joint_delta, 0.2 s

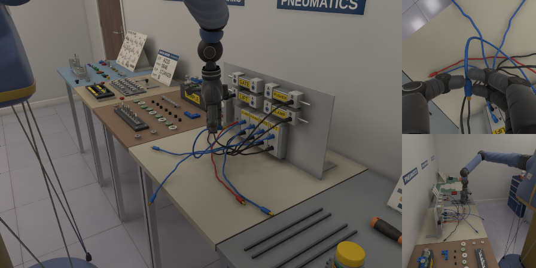R joints 99 64 -117 116 -71 -7 89, 631 -433 186, 3 -2 -100, 62 79 1, 6, tips 0 -18 159, 15 6 161, -15 15 161. Torso joints 877. Base. Camera 41 -1212 639, 51 74 -43, 82 -58 -3

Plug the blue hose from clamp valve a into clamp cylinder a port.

R520484503474491528400494t500506496i500494497m500493497 T498 B500500500
